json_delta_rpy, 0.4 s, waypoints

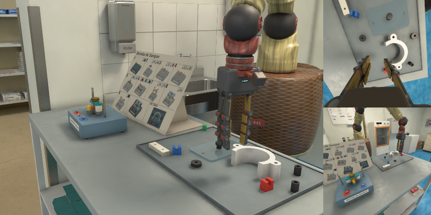R 663 105 116, 0 -1 -100, -84 54 0, 45. Camera 1337 393 401, -76 -58 -28, -61 79 0

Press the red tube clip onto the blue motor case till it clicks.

{"arm": {"position": {"x": 8.9, "y": 96.6, "z": -28.6}, "rotation": {"roll": 0.4, "pitch": -0.2, "yaw": 8.6}}}
